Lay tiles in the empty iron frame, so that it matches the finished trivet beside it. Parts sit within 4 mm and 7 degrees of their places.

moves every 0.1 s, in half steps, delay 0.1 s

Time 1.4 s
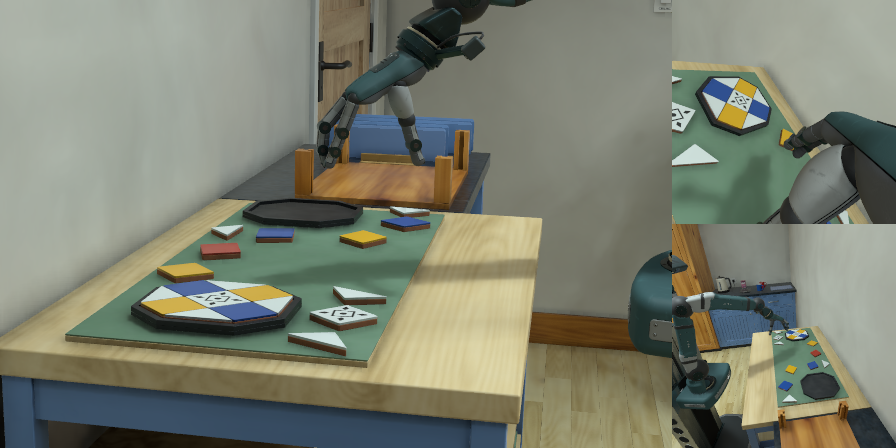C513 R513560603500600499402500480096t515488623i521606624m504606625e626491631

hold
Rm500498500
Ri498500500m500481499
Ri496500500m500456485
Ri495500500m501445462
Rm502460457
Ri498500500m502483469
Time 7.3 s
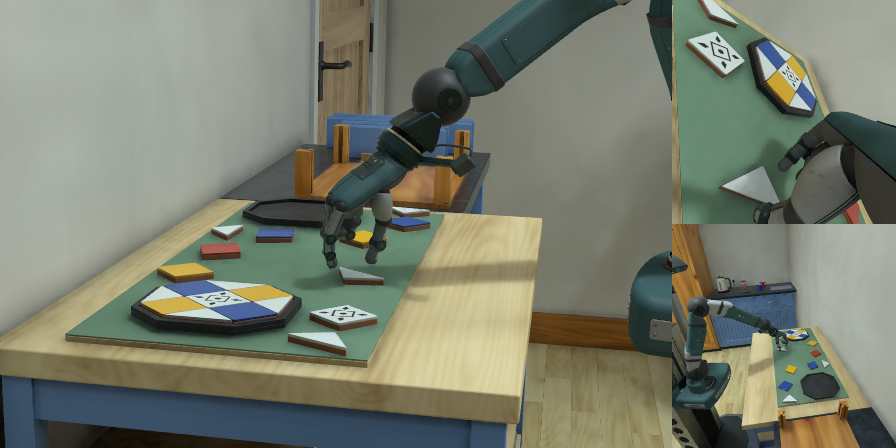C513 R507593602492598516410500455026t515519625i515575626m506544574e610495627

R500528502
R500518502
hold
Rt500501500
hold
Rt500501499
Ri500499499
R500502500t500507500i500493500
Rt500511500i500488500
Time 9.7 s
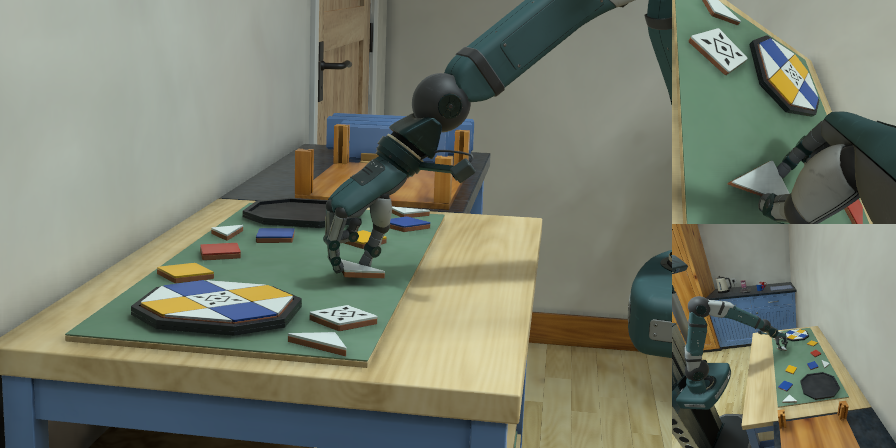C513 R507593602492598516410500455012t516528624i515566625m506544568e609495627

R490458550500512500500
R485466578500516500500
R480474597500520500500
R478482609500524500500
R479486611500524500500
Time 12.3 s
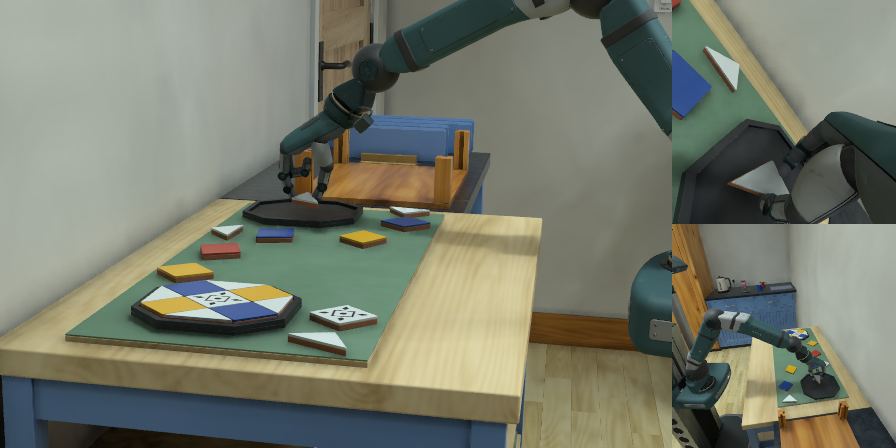C513 R490590693503598518401500516012t516528624i515566625m506544568e593504651

R503522504500500500500
R503522504t500503499i500497499
R502516502t500501500i500499500
Rt500499500i500501500
R500500500t500497500i500503500
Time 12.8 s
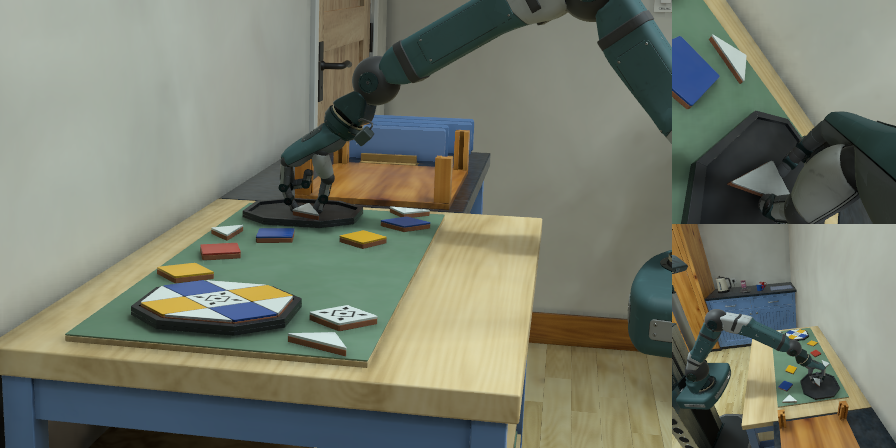C513 R490595693503598518401500516013t515527624i515566626m506544568e592505652

Rt500495500i500505500
hold
Ri500503500m500500502
hold
R500498500t500499500m500500505
R500484500m500499504
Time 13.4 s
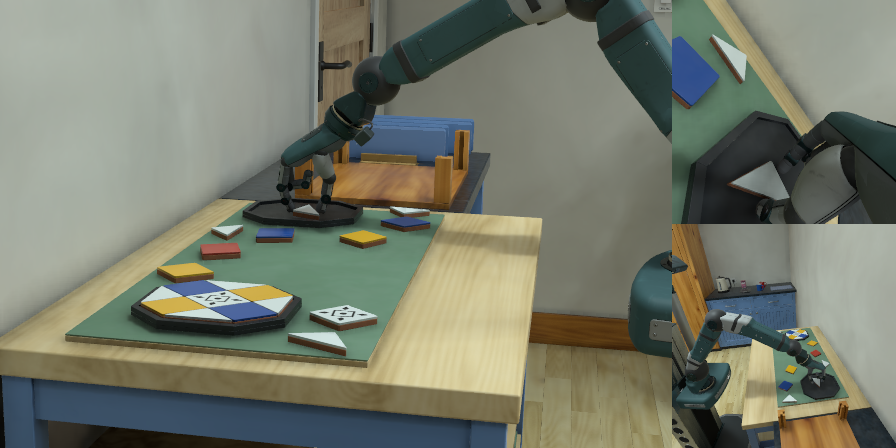C513 R490595693503598518401500516020t515523624i515572626m506544569e592505652

R500472500
R500478500m500500502
hold
R500500500
hold
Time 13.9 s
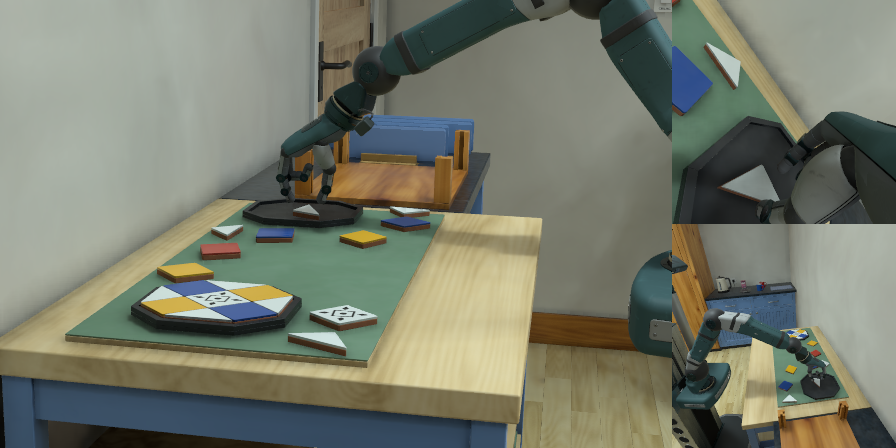C513 R490591693503598518401500516021t515522624i515572626m507543574e593505651

R499498496t500496500i500504500
R491496483494504501500
R482496467490506502500
R477498461490506502500
R479500463492504503500
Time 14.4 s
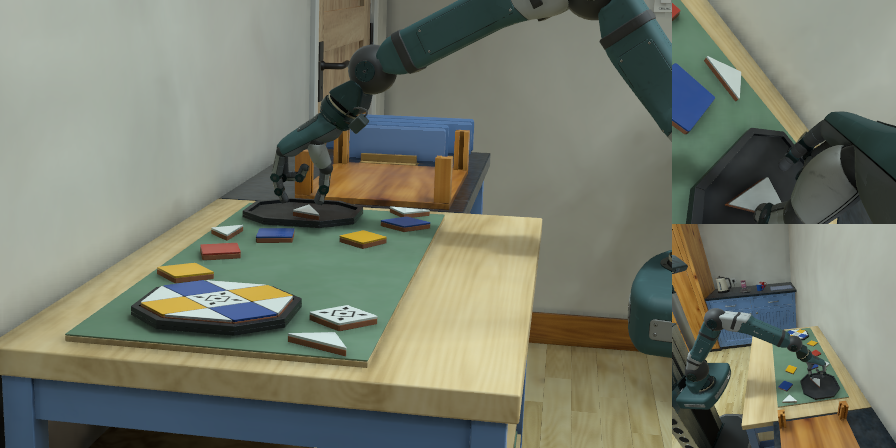C513 R488590688503599514402500518026t515519624i515576626m506544574e592505650

R485504472492504501500
R488506478492506501500
R492512487
R497516494
R500518500
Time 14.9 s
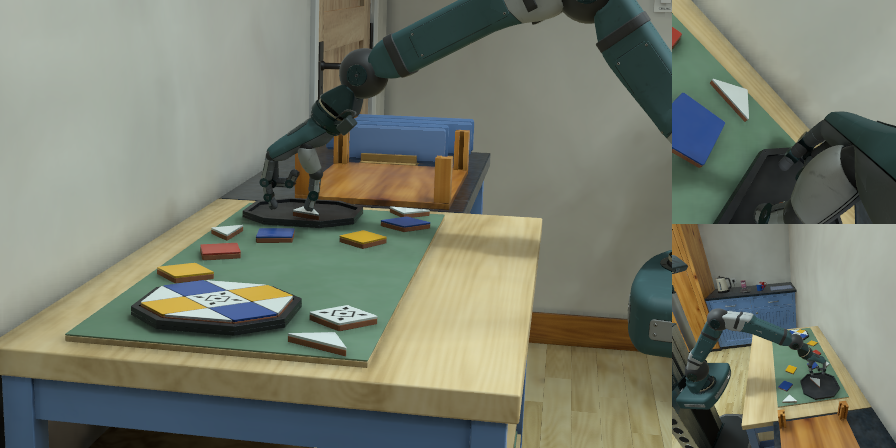C513 R485592683502600508402500522026t515518624i515576626m506544574e590506649

R500516502
R506510511502500500500
R512504520
R513500526504500499500
R511500527504498499500
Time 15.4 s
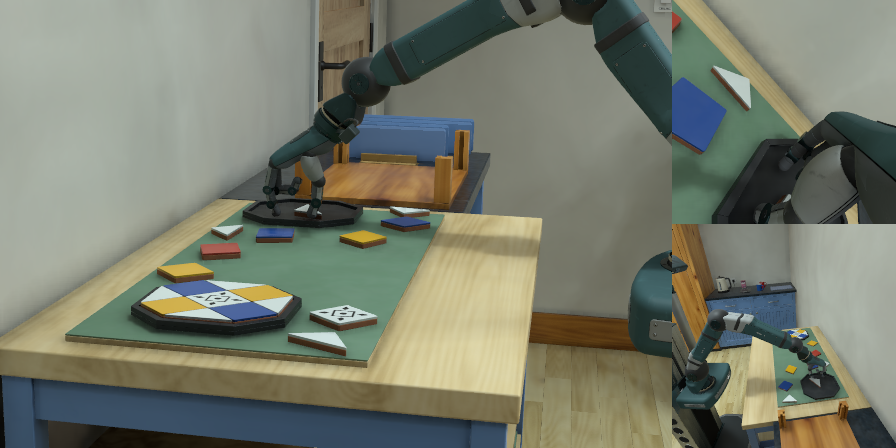C513 R486595685502600509403500522026t515518624i515576626m506544574e590506650

R509500529504498499500
R509500531504500499500
R509500531504500499500
R509500529506498499500
R507500529506498499500
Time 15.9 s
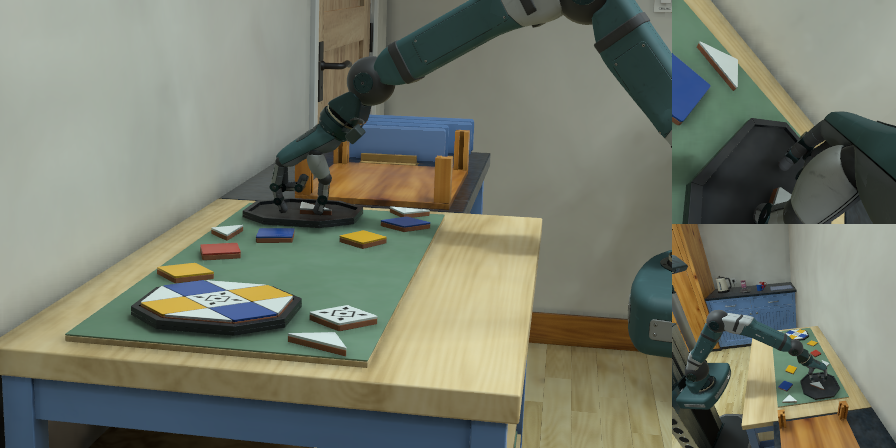C513 R488595693503599513402500522026t515518624i515576626m506544574e590506652

R507500529
R507500529504500499500
R507500529506498499500
R507500531
R507500531504500499500
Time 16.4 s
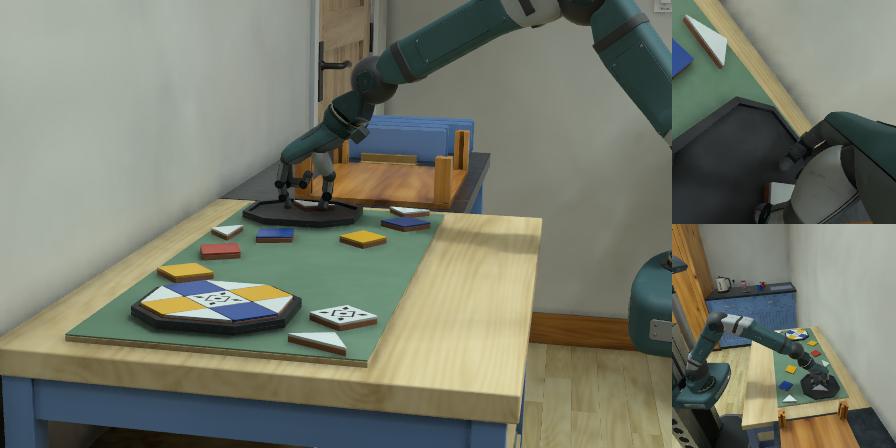C513 R490595700503598518402500520026t515518624i515576626m506544574e591507654

R505500530504500499500
R505500528504500499500
R503500520
hold
hold
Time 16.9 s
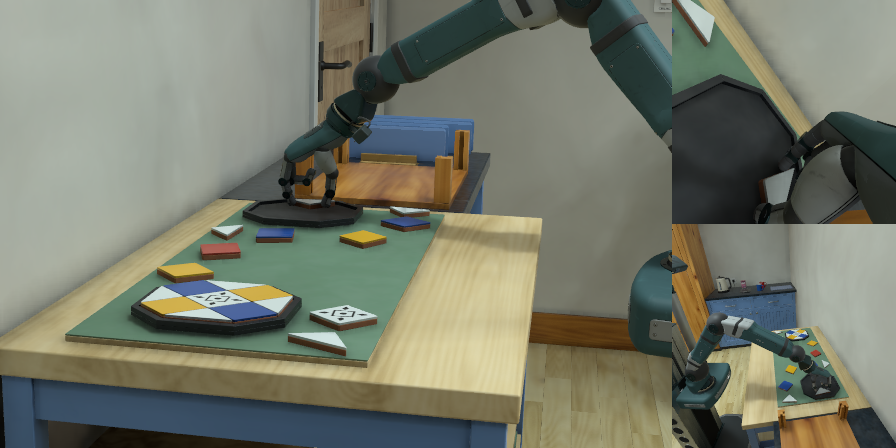C513 R491595706504598520402500521027t515518624i515576626m506544574e590508656

hold
R503500506
R504500511502500500500
R504500513
R504500511
R504500510502500500500
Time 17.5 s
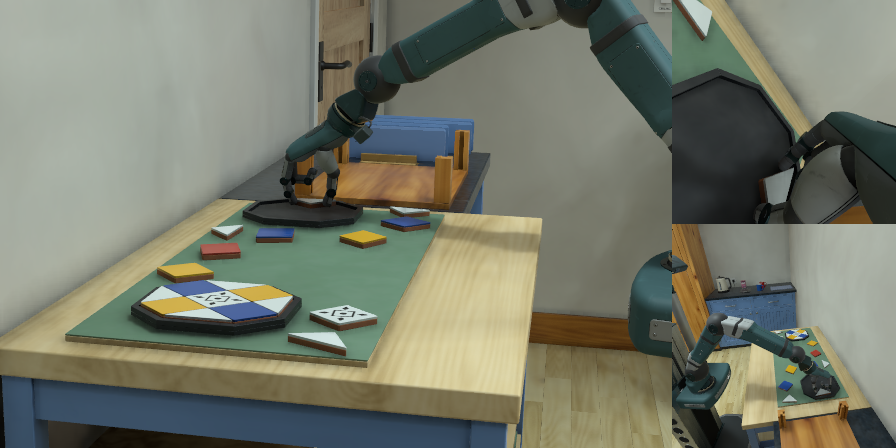C513 R492595708504598521402500521027t515518624i515576626m506544574e590508657

R501500508
R500500502
R499500496
R499500494
hold
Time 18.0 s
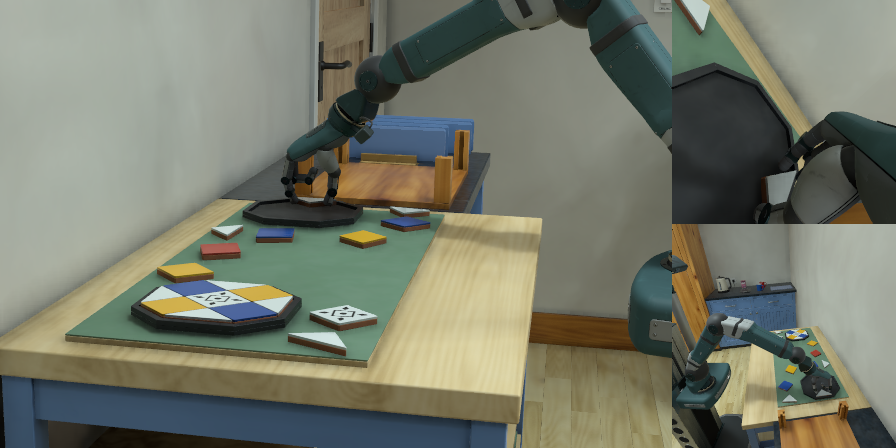C513 R492595709504598522402500520027t515518624i515576626m506544574e590508657

hold
hold
R500482500
R501466494500500500500t500498500i500502500
R503458469500494500500
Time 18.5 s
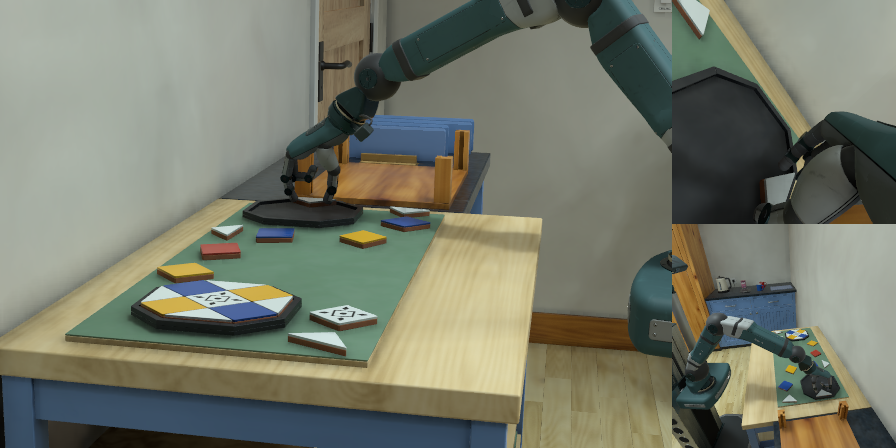C513 R492593709504598522402500520027t515518624i515576626m506544574e591508657

R504466438502488500500t500498500
R503474410502484500500
R504482394500482500500
R504486384500480498500
R506490381500478498500
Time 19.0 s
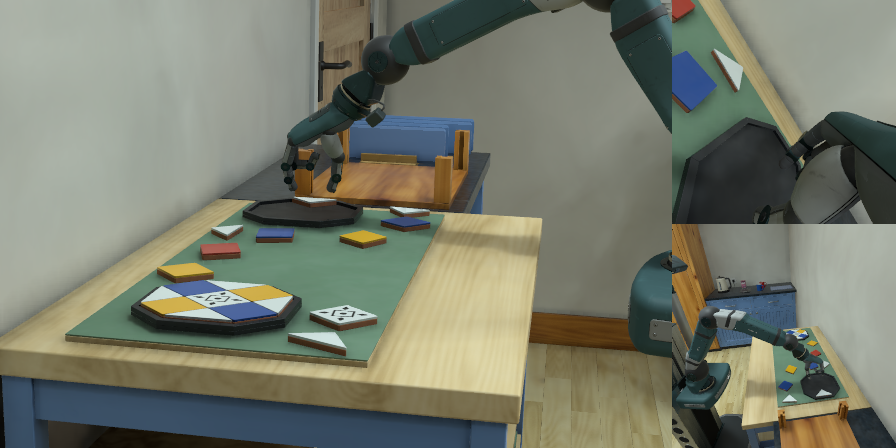C513 R493586690501597523400499508029t515516624i515578626m506544574e597502649

R506492379500478498500
R506494379500478500500
R504496380500476500500
R503496378500476500500
R503498378500476500500
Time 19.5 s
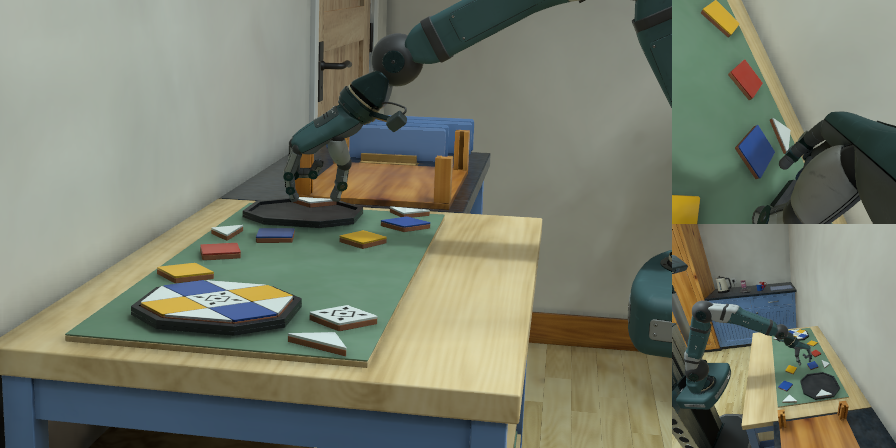C513 R494584660497597524401500488030t515516624i515578626m506544574e603497640

R505498377500476500500
R505500377500476498500
R505498377500476500500
R505498377500476500500
R508500379500476500500
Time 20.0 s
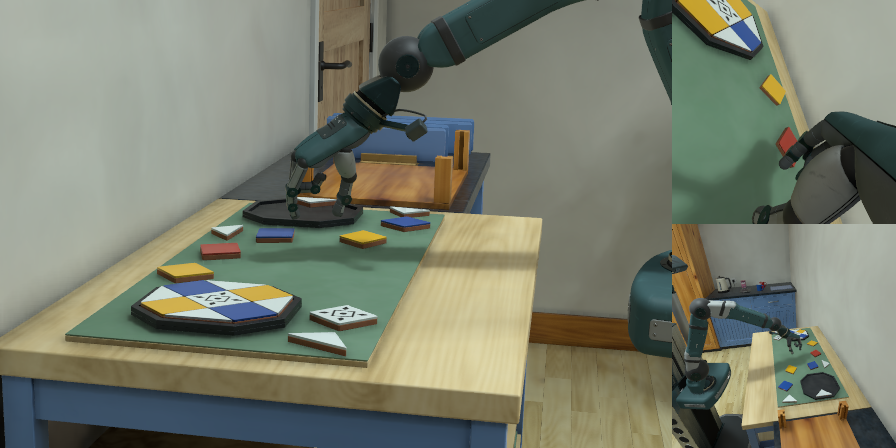C513 R495583630492597523406500467030t515516624i515578626m506544574e606496633

R505502377500476500500
R505502377500476500500
R507502377500476500500
R507504377500476500500
R507506377500476500500
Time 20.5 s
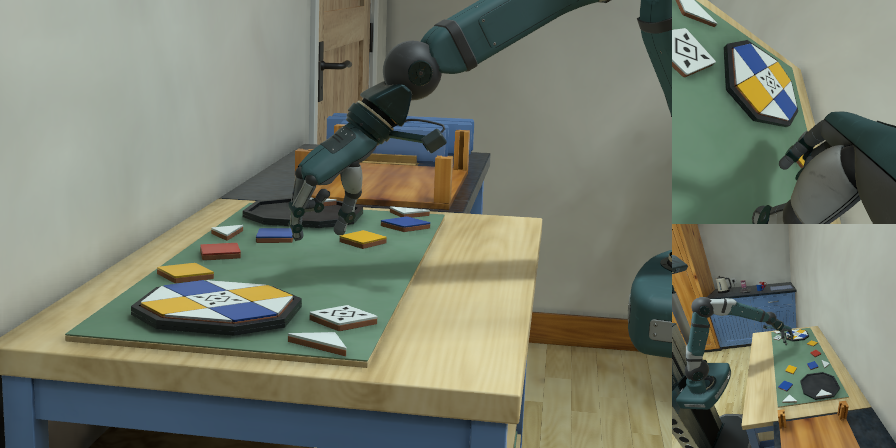C513 R497584601487597522415500447030t515516624i515578626m506544574e605497627

R507506377498478500500
R508506379498478500500
R508506379500478500500
R508508379500478502500
R508508379498480502500
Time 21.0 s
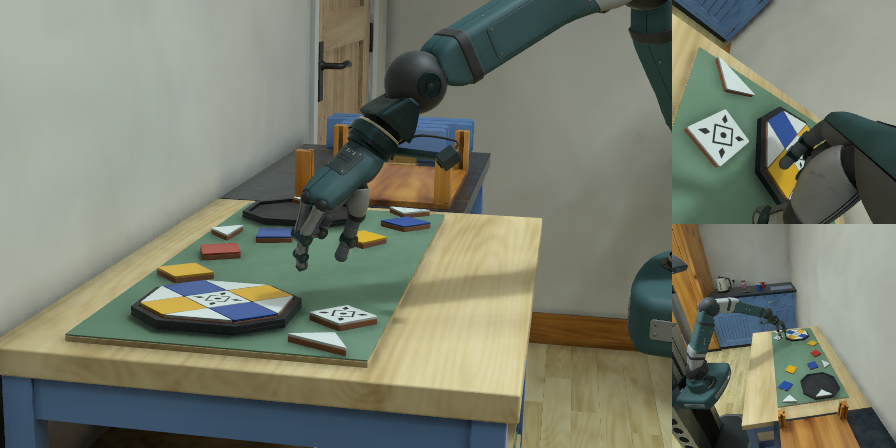C513 R498585570483597519427501431030t515516624i515578626m506544574e601500618

R508510383498480502500
R509514387500482500500
R507516401500484500500
R507516420500488502500
R505518446498490502500
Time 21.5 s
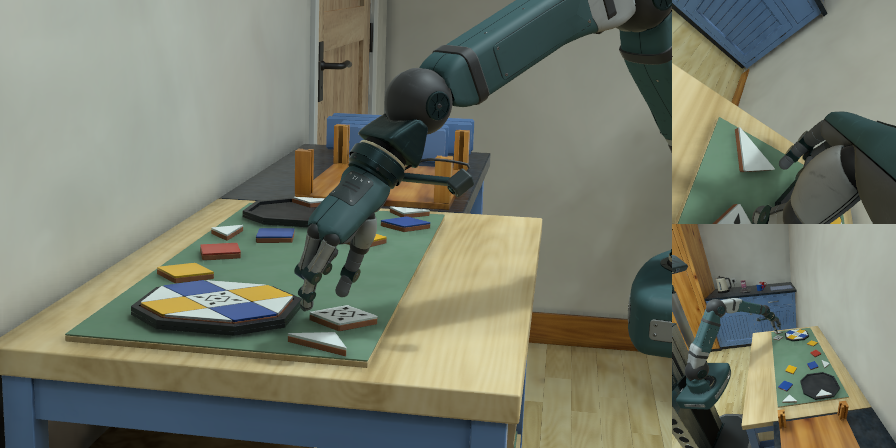C513 R499588543480597517439501421030t515516624i515578626m506544574e594506606

R504518465500494502500
R503512481
hold
hold
hold
R500510500
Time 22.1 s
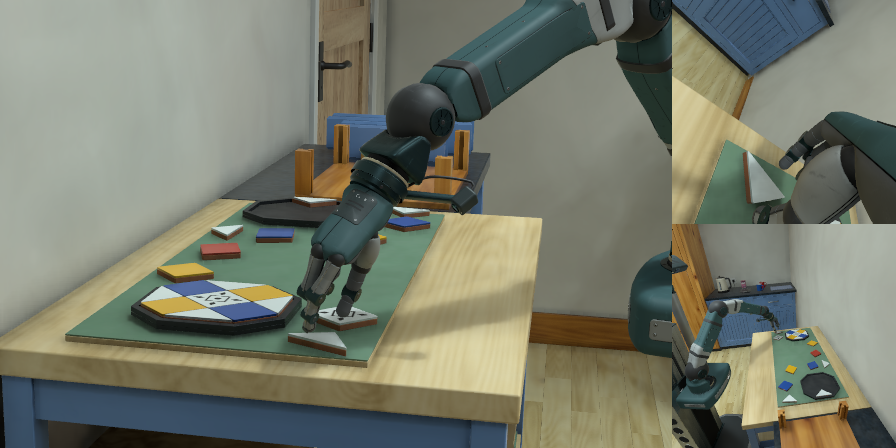C513 R499591537478596516442500418030t515516624i515578626m506544574e592509602

R500520500
R500526500500500500500
R502524500
R502516502
hold
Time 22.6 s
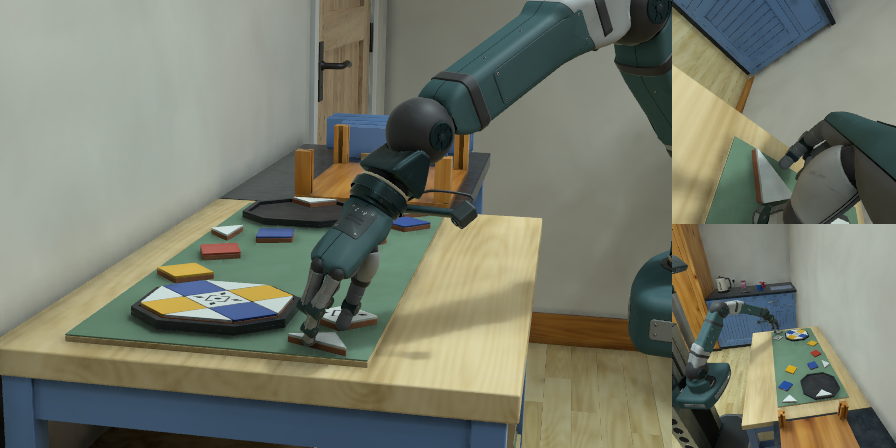C513 R500596537478596516442500418030t515516624i515578626m506544574e591511601

hold
Rt500506500i500494500
Rt500512500i500488500
Rt500502500i500498500
Rt500504499i500496499m500500498
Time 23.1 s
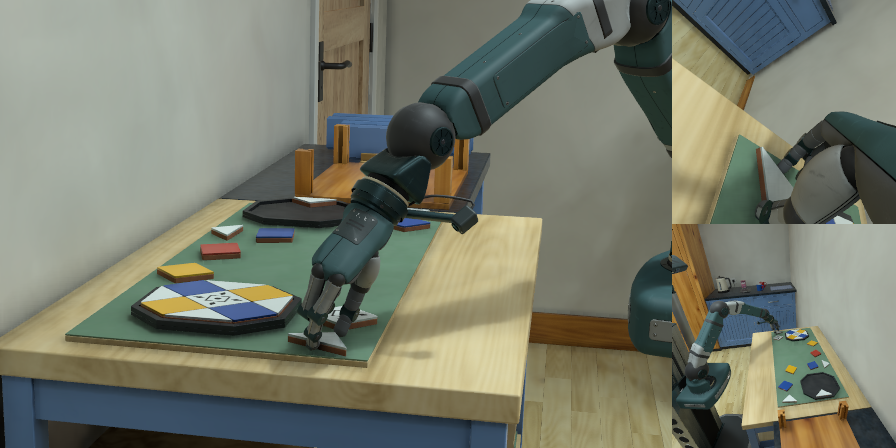C513 R500597537478596516442500418019t515523624i515571626m506544574e591511601

R500500500500498502500t500503499i500497499m500500497
R500500500506488509500t500505499i500496499m500500497
R504500499509478517500t500503500m500500497
R506500499512474520500m500500497
R506502499512474522500
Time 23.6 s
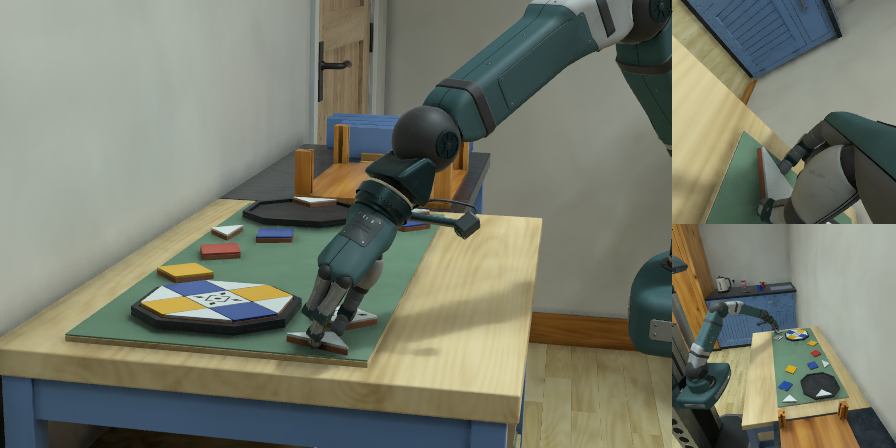C513 R500597537469594517451500413018t515524624i515570625m507544570e592510602

R504502499510474523500
R504502499510476525500
R506502501509476527500
R507502503508480525500
R502500502503494506500
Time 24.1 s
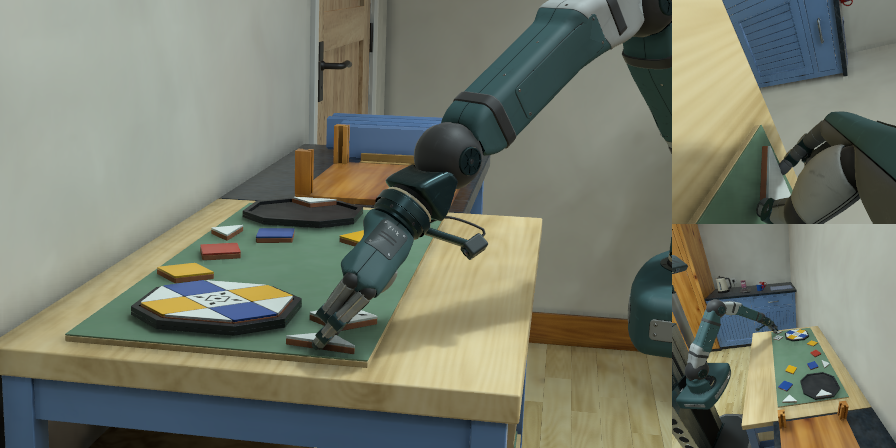C513 R500597537446583516471500404018t515524624i515570625m507544569e595508603

R498500500496510489500
R496500499496512487500
hold
hold
hold
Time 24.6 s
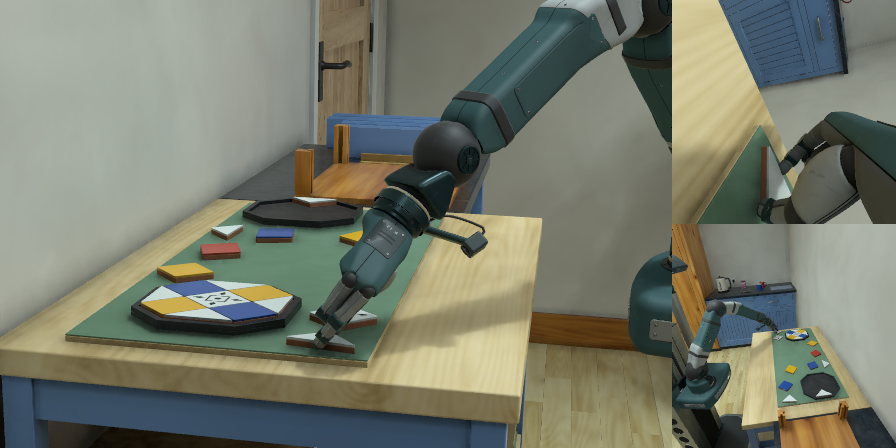C513 R500597537450585517468500405018t515524624i515570625m507544569e595508602

Rt501504500i501496500m500500499
R500498500
R500492500t501505499m500500498
R500484500t500506499i500495499
R500476500t500506499i500494499
R501470506
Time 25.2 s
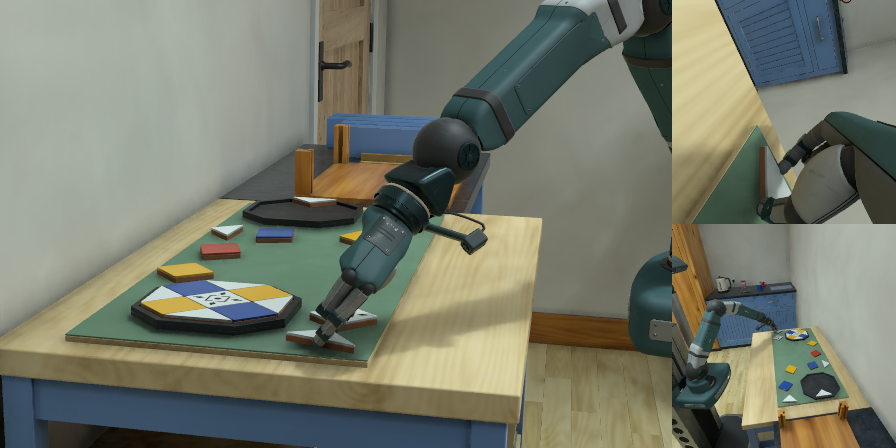C513 R500595537450585517468500405017t515524624i515570625m507544567e595508603

R499468529500504500500
R495468556500508500500
R494472582500512500500
R493478599500516500500
R490484607500518500500
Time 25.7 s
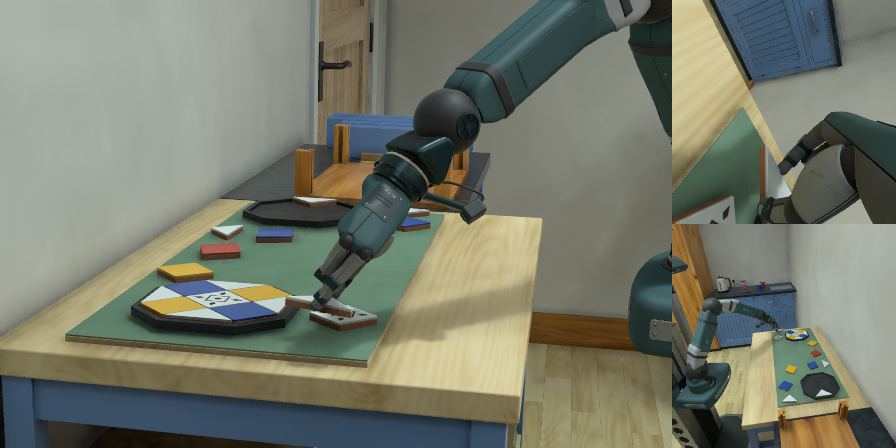C513 R499588547451585519464500407017t515524624i515570625m507544566e599503609

R488486610500518500500
R489488612502518500500
R491490611502520500500
R489492612500520500500
R489494612500520500500
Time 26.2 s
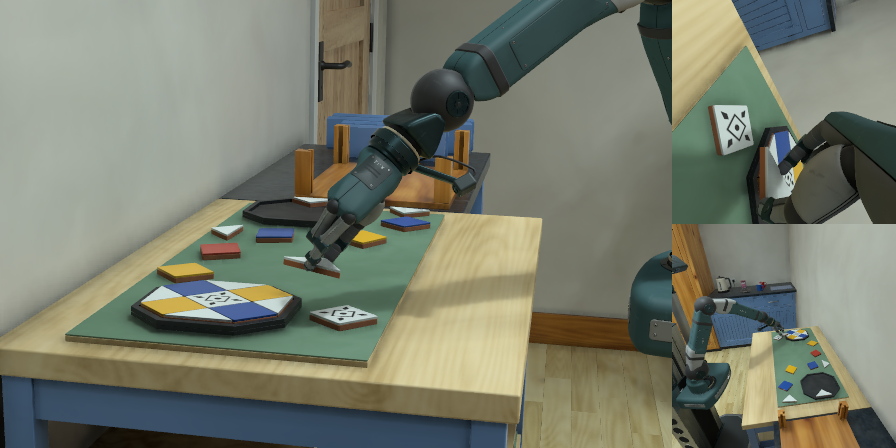C513 R498585574454585527449500414017t515524624i515570625m507544566e605498619

R489494613502520498500
R489496615502522498500
R489496613500522500500
R489498613500522500500
R489496613502522500500
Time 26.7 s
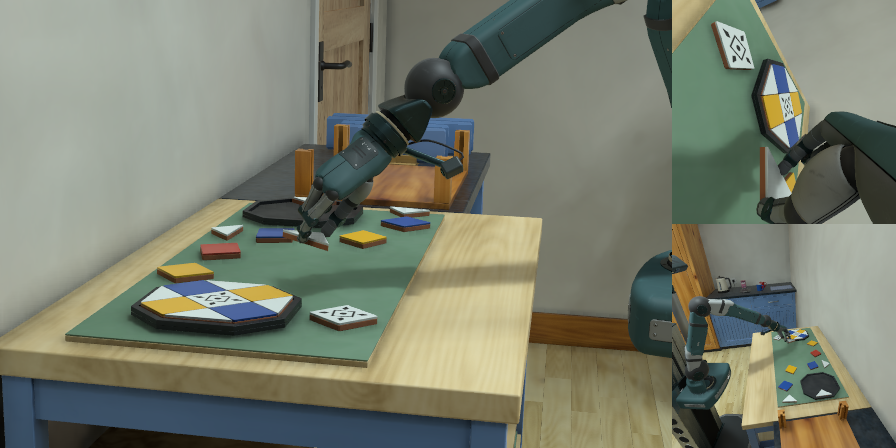C513 R495583602460585535434500425017t515524624i515570625m507544566e609495626

R489496613502522500500
R491498613500522500500
R491500615500522500500
R489500615502522500500
R489500615502522500500
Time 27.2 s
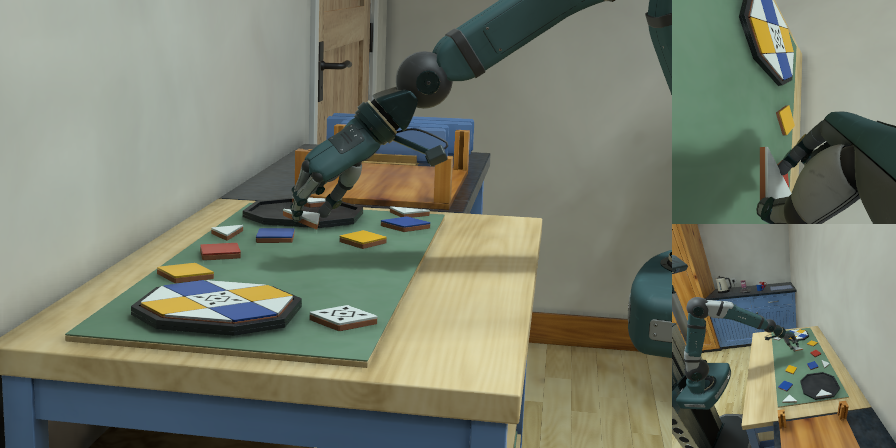C513 R493583630468585542421500439017t515524624i515570625m507544566e609495632

R489502615500522500500
R491502615500522502500
R491502615500522502500
R491504613502520500500
R491504613502520500500
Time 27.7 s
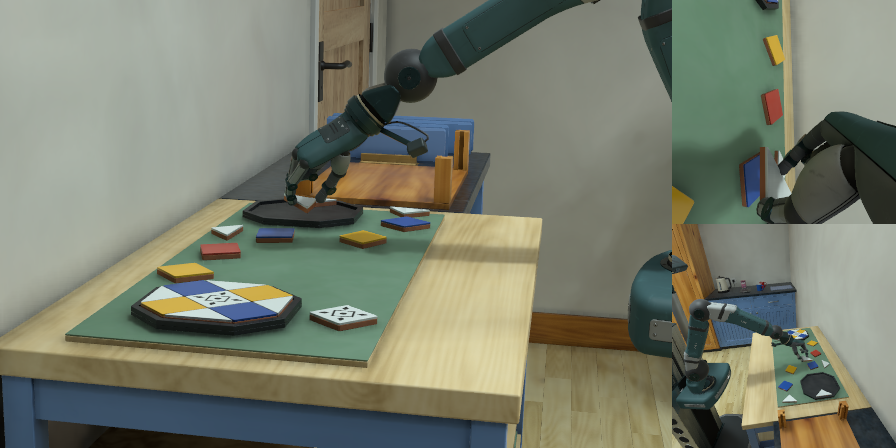C513 R491583658476585547410500456017t515524624i515570625m507544566e606496638

R491508613500520500500
R493508611500520502500
R492512607502518502500
R493514590502514500500
R496514570500512500500
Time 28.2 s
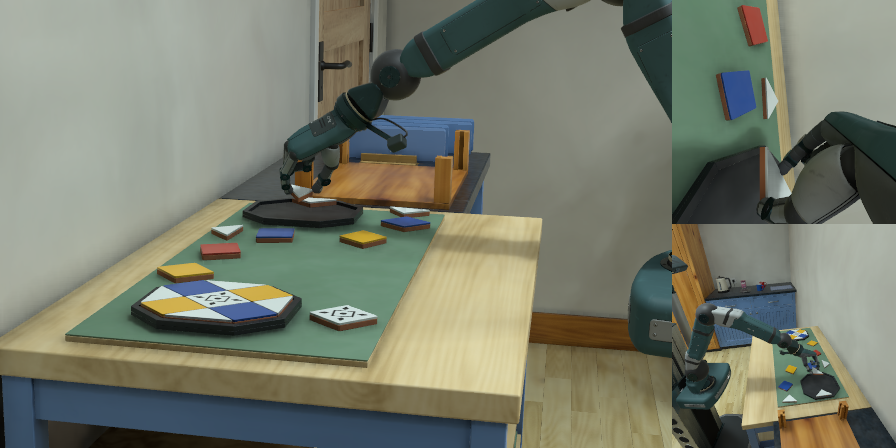C513 R489586685485585550404500472017t515524624i515570625m507544566e599500645

R498514549
R500516533502504500500
R499510518
hold
R500500502500500502500
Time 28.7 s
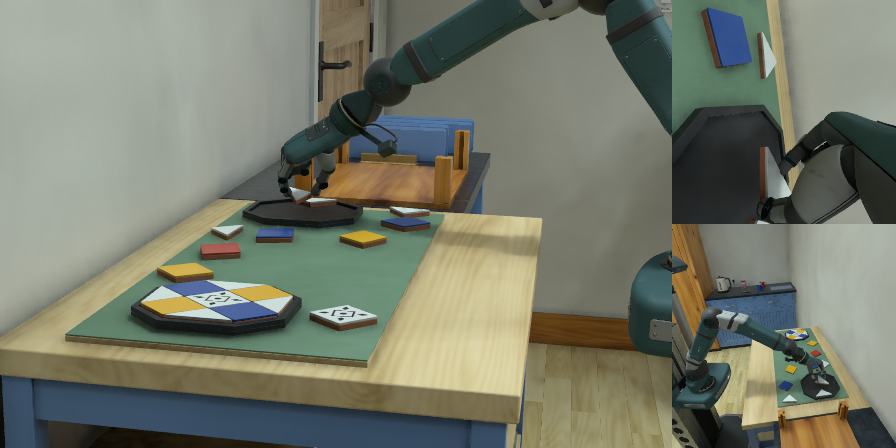C513 R488589697489585552403501478017t515524624i515570625m507544566e595503650

R502500500
hold
R500500500500500500500
R500510500
R500520500
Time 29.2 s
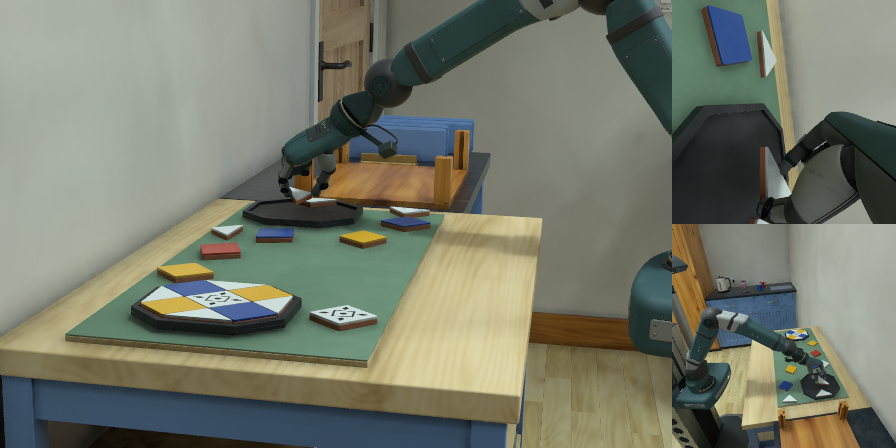C513 R489589697488585552403500478017t515524624i515570625m507544566e595503650

R502524500
R502522500t500504499i501496499
R500514500t500501500i500499500
R500506500t500499500i500501500
Rt500497500i500503500
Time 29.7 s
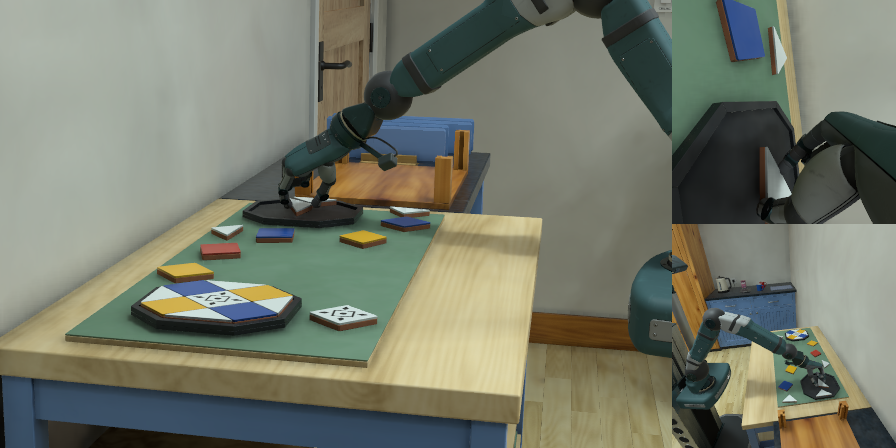C513 R489594697488585552403500478018t515524624i515570625m507544566e593504651

Rt500495500i500505500
Rt500495500m500500504
Rt500497500m500500506
Rm500500506
R500498500
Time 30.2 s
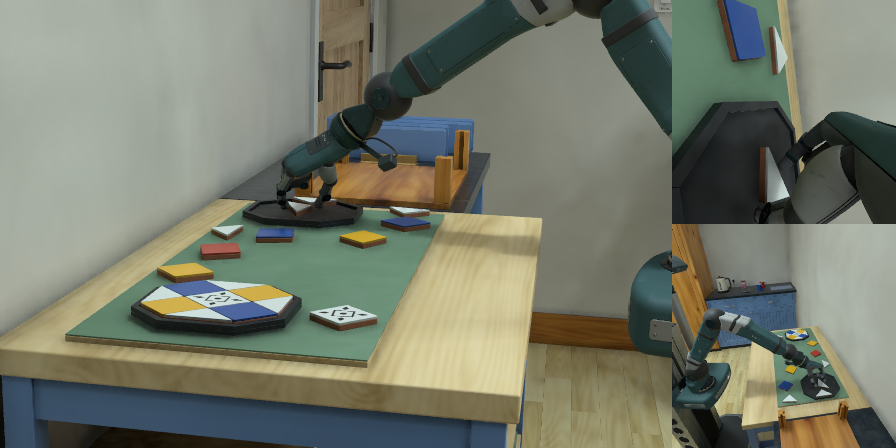C513 R489594697488585552403500478026t515518624i515575626m507543570e593504651

R500486500m500500502
R500476500
R500480500
hold
R500498500
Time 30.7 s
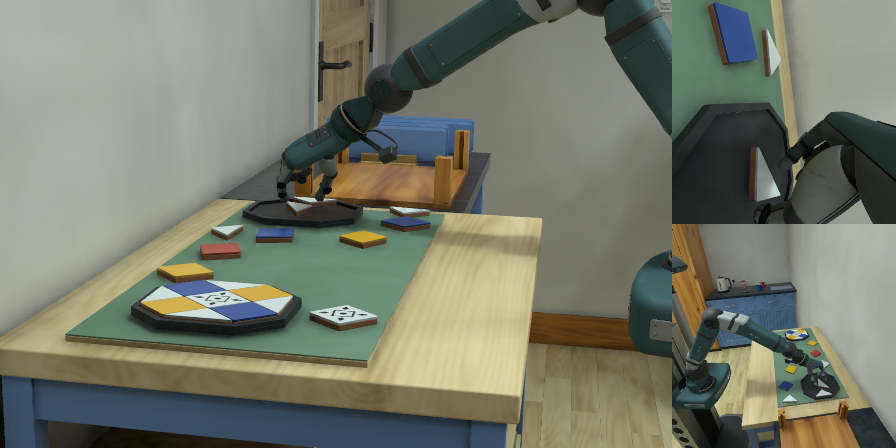C513 R489591697488585552403500478026t515518624i515575626m507543574e595503650

hold
hold
hold
R501496506484516501500
R502494514470532501500
R506494523464540502500
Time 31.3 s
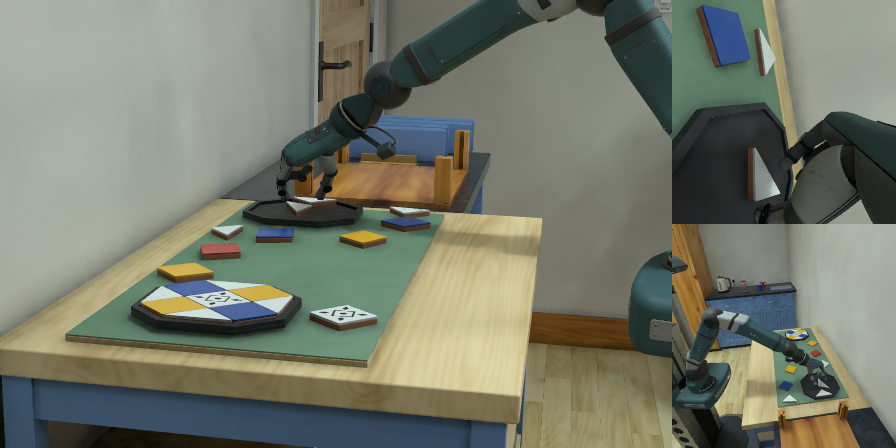C513 R489590698491588546401498485026t515518624i515575626m507543574e595503650

R511496529466540502500
R513498530466542502500
R513500530468542503500
R511502527468542503500
R508504521470540503500
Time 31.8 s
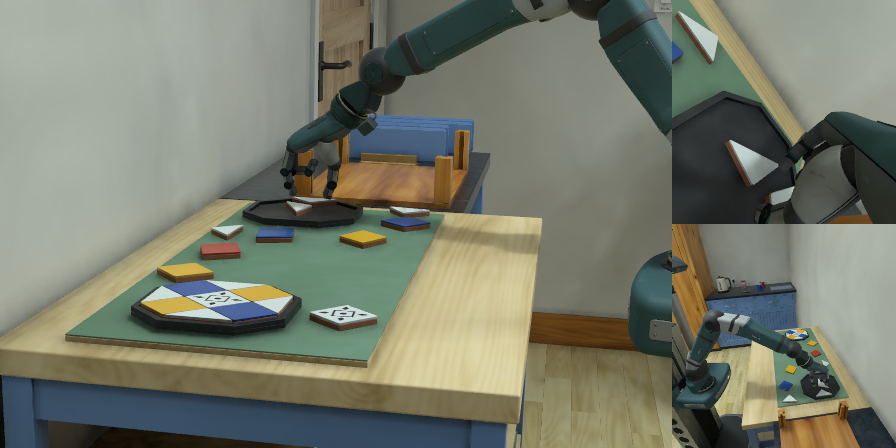C513 R492590703501598519403497522026t515518624i515575626m507543574e593505654

R504510513480526501500
R503516506
R502518502
R500516498
R492510489500498500500
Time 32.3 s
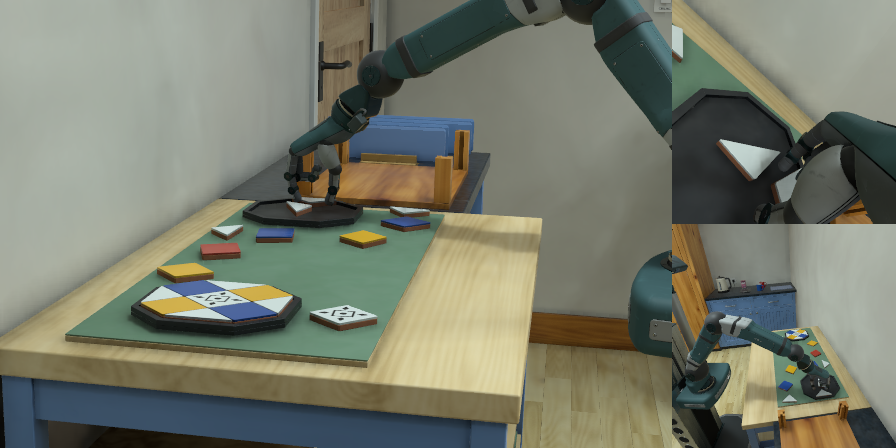C513 R493594705503600507407500537026t515518624i515575626m507543574e592507656

R484504480500496500500
R481500475500494500500
R483500472500492500500
R487500470502492500500
R488500468502492500500
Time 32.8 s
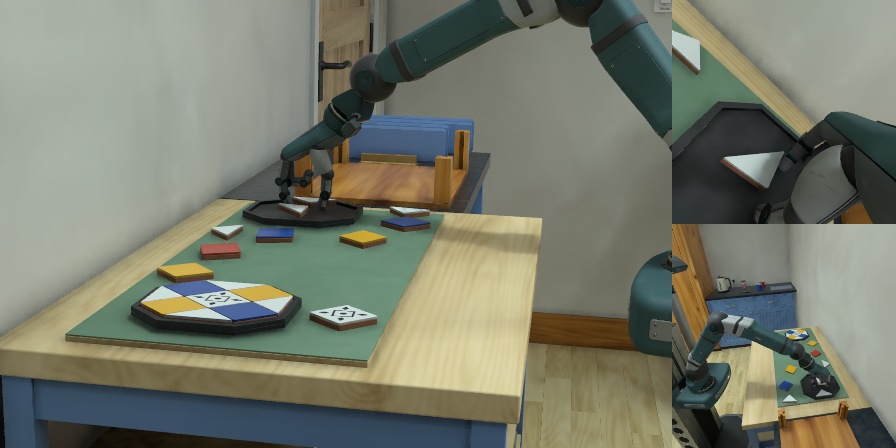C513 R489595700503600507406500533026t515518624i515575626m507543574e590508655

R490500467502492500500
R492500467502492500500
R494500465502490500500
R496500464502490500500
R498500466502490500500
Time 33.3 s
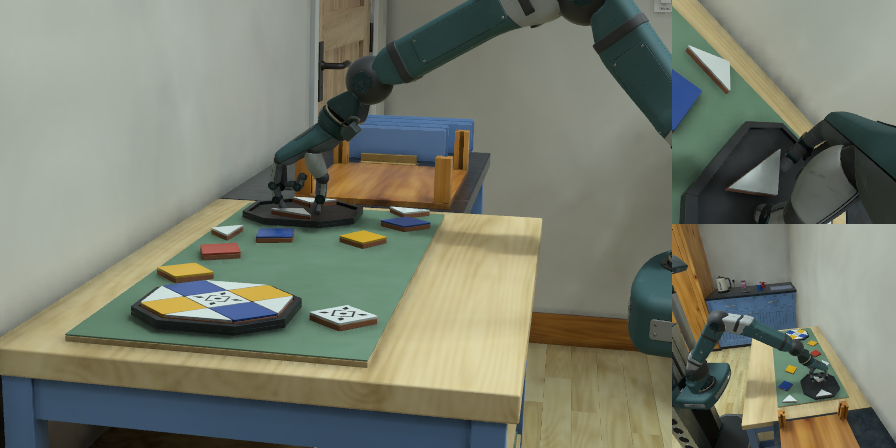C513 R487595691502600510403500526026t515518624i515575626m507543574e590507652

R499500468502490500500
R499498480
R501500492
hold
hold
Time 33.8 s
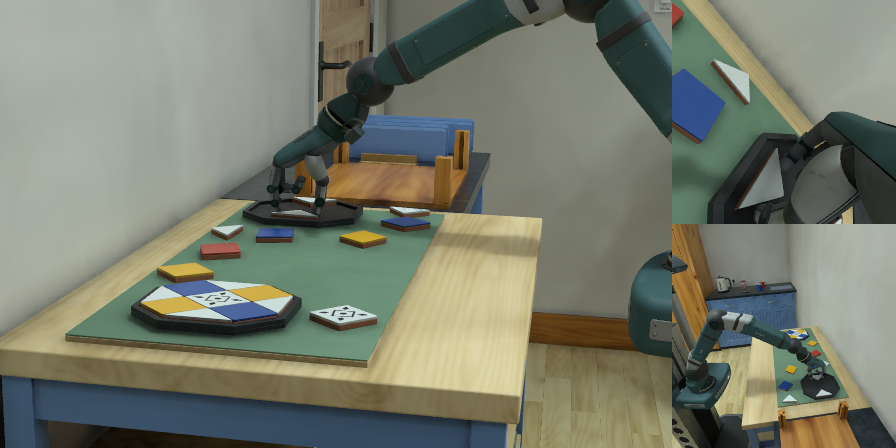C513 R487595686502599511402500521026t515518624i515576626m507543574e591506650

R501500492
R500500486
R500498486
R498500490498500500500
R499500492
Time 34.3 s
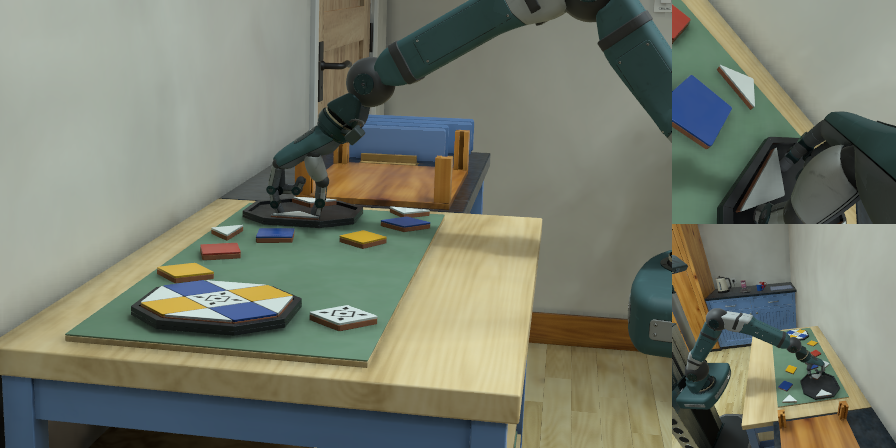C513 R487594684502599511402500520026t515518624i515576626m507543574e591505649

R499500492
R500500498
R501500506
hold
hold
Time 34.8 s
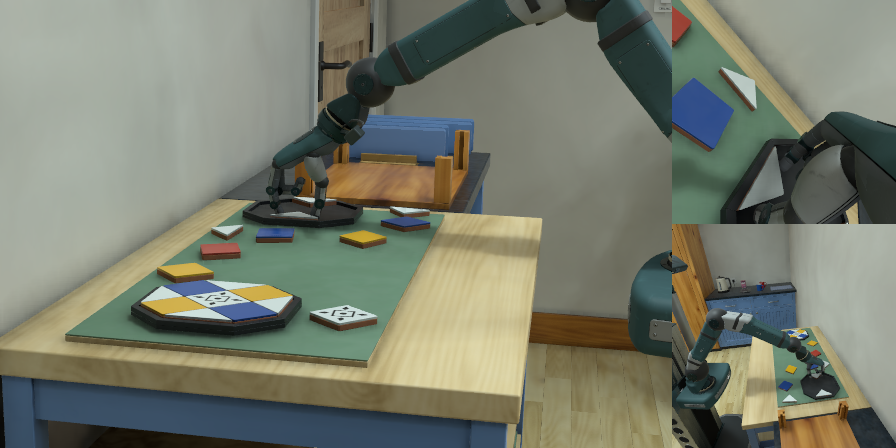C513 R487595684502599510402500521026t515518624i515576626m507543574e591505649

hold
R500482500
R498466498t500495500i500505500
R479462485496502501500
R458472471490506502500
R438484456488506502500i500501500
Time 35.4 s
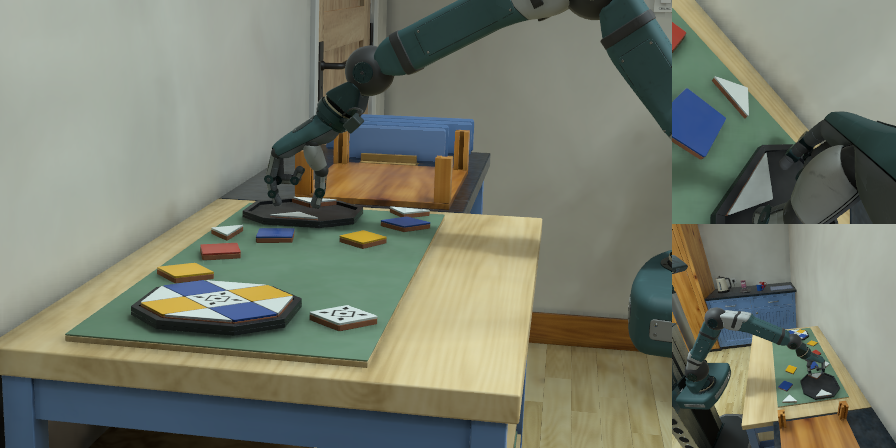C513 R486589683502600509402500521031t515515624i515579626m507543574e591505648

R425492444490502504500
R421500441490500504500
R423506442490500504500
R437510452492502501500
R451512462492502503500
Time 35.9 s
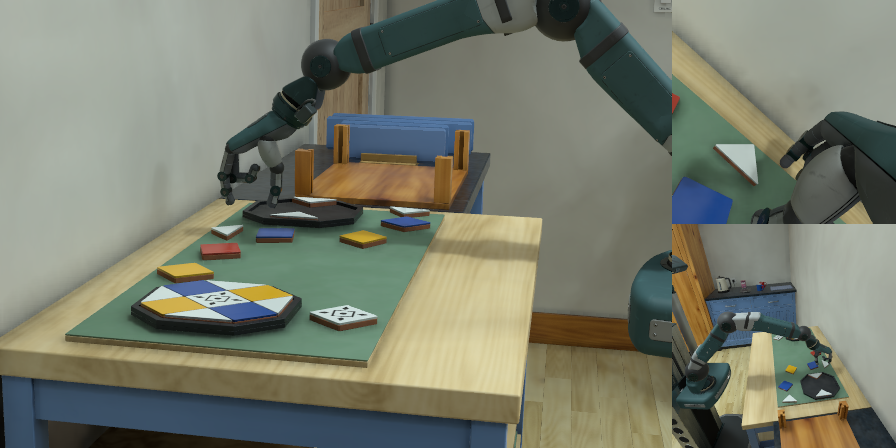C513 R467588669500600500403500524033t515513624i515580626m507543574e580513646

R467516473492504503500
R479516483494506503500
R490512491496504501500
R495504497
hold
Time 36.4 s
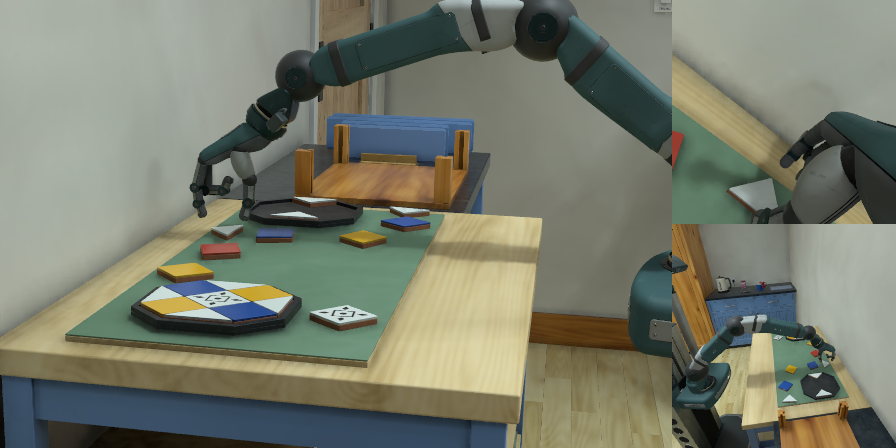C513 R459591663499600494404500527033t515513624i515580626m507543574e573519645

hold
R502510500
R502520502
R502526502
R500524502
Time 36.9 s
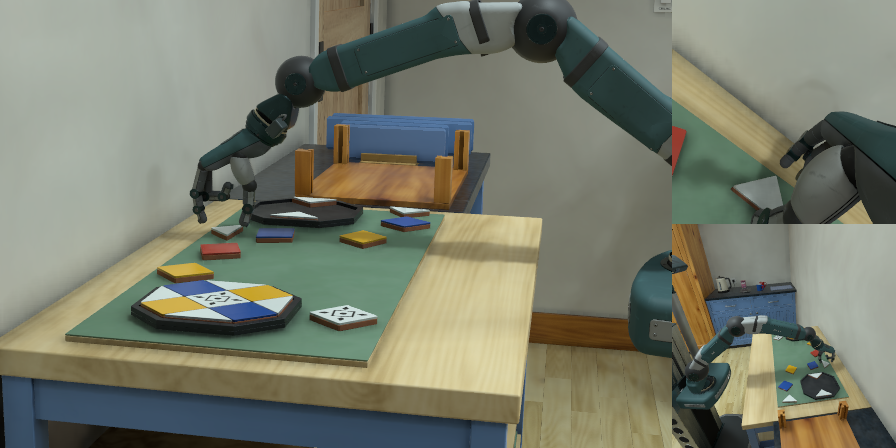C513 R459594663499600494404500527033t515513624i515580626m507543574e573520645

R500516502
hold
hold
Rt500507500i500494500
Rt500513500i500488500
Rt500502500i500498500
